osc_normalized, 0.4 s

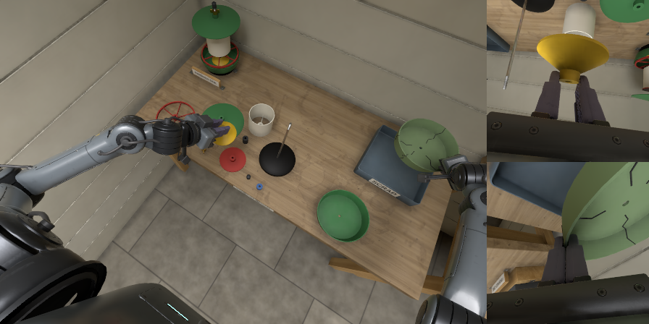R 764 -398 228, 58 -18 -80, 59 77 26, 5. L 470 278 298, 74 -20 -64, 26 97 0, 23. Base. Camera 207 30 906, 31 19 -93, 54 -84 0

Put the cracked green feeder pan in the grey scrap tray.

[0.019, -0.114, -0.044, 0.003, -0.010, -0.070, 1.00, 0.000, 0.000, 0.000, 0.000, 0.000, 0.000, 0.99, 0.000, 0.000, 0.000]
